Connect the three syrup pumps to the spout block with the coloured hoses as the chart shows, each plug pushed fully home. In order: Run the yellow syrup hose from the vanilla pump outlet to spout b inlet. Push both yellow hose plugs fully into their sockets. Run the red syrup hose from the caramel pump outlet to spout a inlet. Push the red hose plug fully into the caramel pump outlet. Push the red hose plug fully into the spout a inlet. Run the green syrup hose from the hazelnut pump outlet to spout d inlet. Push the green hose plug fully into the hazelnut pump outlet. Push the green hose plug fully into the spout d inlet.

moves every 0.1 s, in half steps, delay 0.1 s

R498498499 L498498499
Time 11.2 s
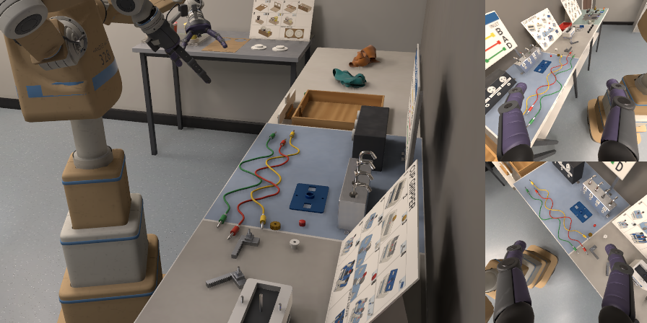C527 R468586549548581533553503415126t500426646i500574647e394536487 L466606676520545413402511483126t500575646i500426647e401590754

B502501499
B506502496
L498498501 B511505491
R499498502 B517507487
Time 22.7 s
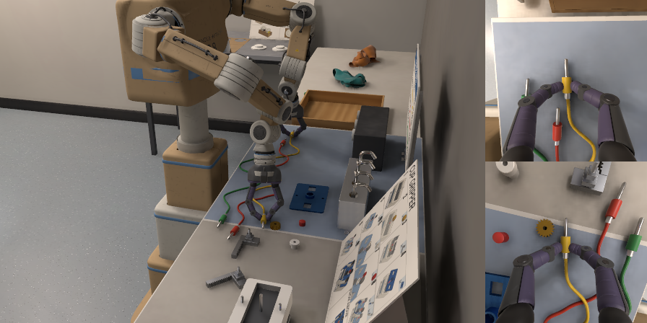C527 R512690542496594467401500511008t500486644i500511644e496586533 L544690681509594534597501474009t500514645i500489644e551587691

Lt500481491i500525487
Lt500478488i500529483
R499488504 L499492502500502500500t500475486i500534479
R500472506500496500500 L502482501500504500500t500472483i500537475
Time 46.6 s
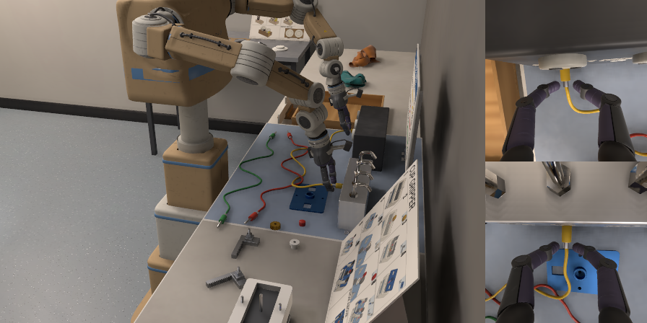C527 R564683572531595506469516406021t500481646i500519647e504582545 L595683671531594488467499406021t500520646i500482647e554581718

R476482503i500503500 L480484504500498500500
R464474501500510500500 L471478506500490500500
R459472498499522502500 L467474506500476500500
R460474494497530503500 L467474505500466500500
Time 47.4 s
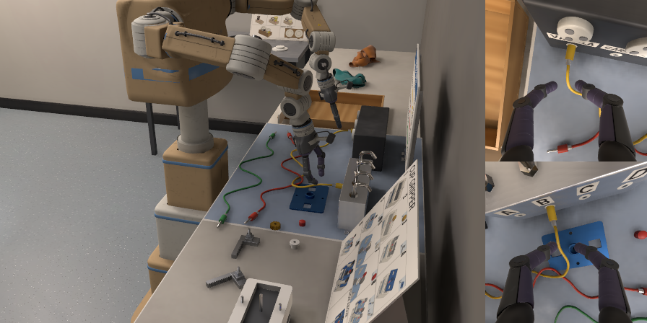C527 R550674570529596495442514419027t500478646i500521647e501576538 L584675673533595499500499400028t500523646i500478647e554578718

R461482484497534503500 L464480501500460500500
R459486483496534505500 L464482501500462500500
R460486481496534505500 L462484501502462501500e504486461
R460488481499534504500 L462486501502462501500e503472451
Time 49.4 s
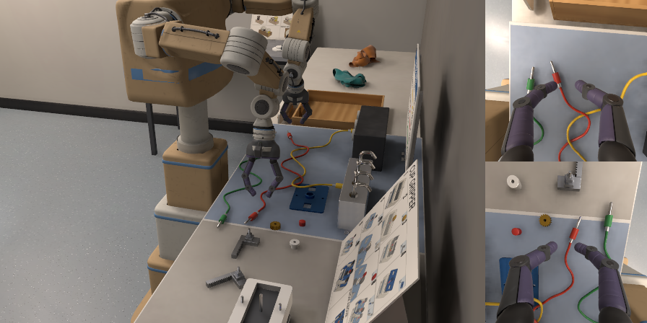C527 R508676548491595471405501533027t500478646i500521647e498574534 L545676676504594533599499489028t500523646i500478647e552576691

R478524491499526504500 L484524504500470500500
R485522495498518501500 L491520503500478500500
R490518499498510501500 L493516502500488500500
R496512501500506500500 L495510503500494500500
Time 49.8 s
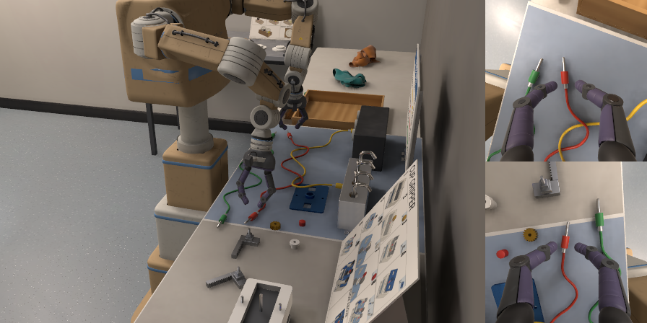C527 R504681546484594472413500549027t500478646i500521647e498578533 L543681676497594533600500509028t500523646i500478647e552581691

hold
hold
hold
hold
L499498502
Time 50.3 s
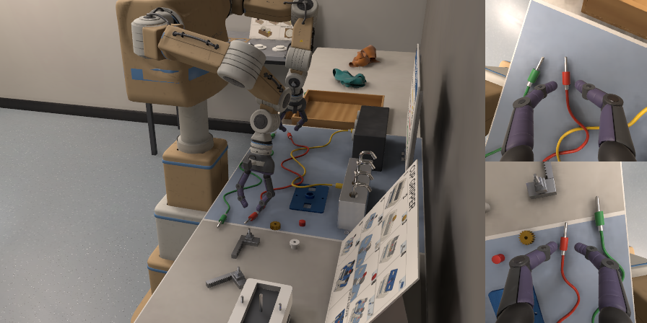C527 R504683546483595472414500550027t500478646i500521647e497579533 L542683677497594534599500511028t500523646i500478647e552581691

L499500502
R499496504
hold
hold
hold
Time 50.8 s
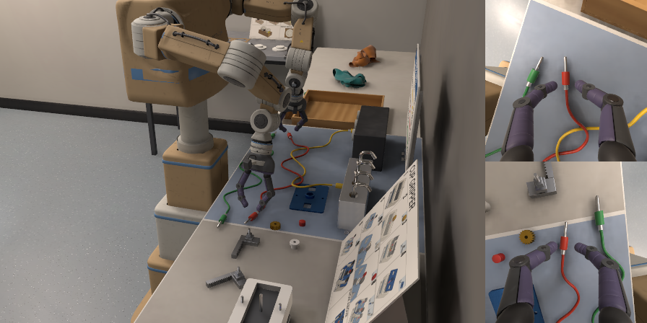C527 R504682546483595472414500550027t500478646i500521647e497579533 L542683677497594534599500511028t500523646i500478647e552581691

R502504501500504500500t500502500i500499500 L498502508498502499500t500496499i500505499
R506512502500508500500 L496510511t500493498i500510497
R503516503498510499500t500501500 L496516511500502500500t500497499i500504499
R501518502498510499500 L495518509t500501501i500498501
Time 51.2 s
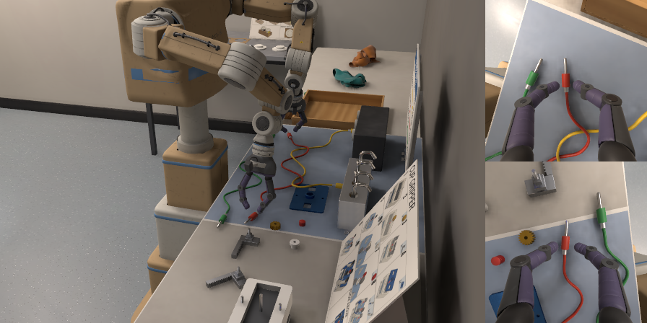C527 R505685546482594473416500554025t500479646i500521647e498581534 L542685678497594533600500509016t500518645i500485645e552583692

R501520502 L496520507500502500500t500503501
R499518502 L499518504
R498514501 L498514501
R498508501 L498508501
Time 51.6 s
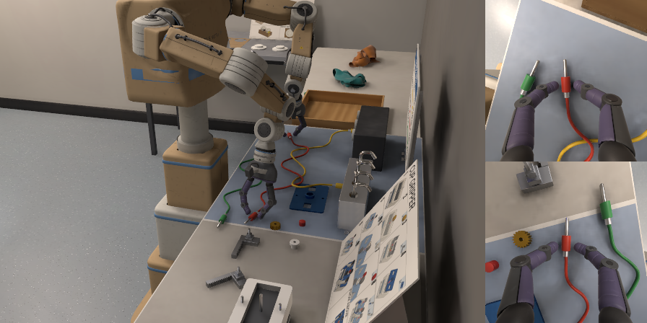C527 R505690546481594473417500556025t500479646i500520647e498585536 L542690679497594533600500509024t500520646i500480647e551586692

L498502501
hold
Rt500505500i500495500 Lt500495500i500505500
hold
hold
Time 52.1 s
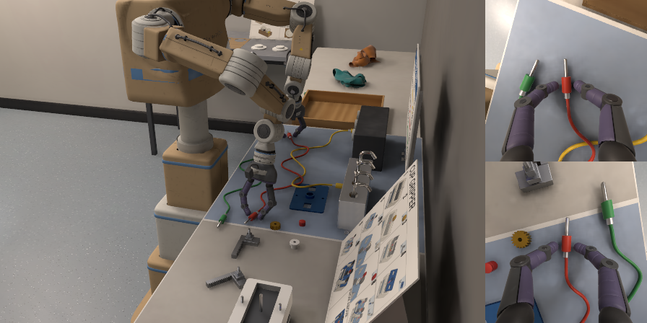C527 R506690546482594472417500556022t500480646i500519647e498585536 L542690679497594533600500509021t500519646i500481647e551586692

Rt500506500i500495500 Lt500495500i500505500
R497502503t500506500i500495500 Lt500495500i500505500
Ri500495500 Lt500495500i500505500
Ri500499500 Lt500494497i500510496
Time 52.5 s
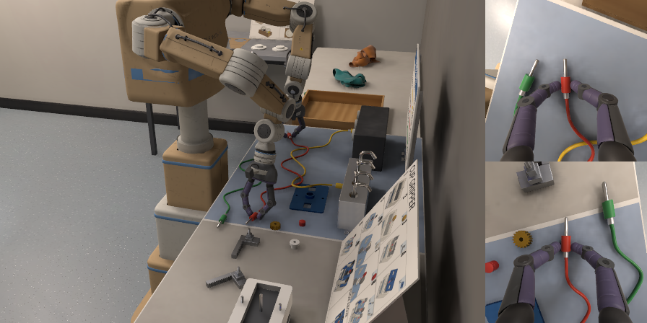C527 R506690546482594472417501556013t500484647i500514647e498585536 L542690679497594533600500509013t500514646i500485647e551586692

Rt500515493i500480490 Lt500481490i500530484
Rt500528484i500463476 Lt500469480i500544468
Rt500536475i500452461 Lt500466478i500547463
Rt500534477i500453463
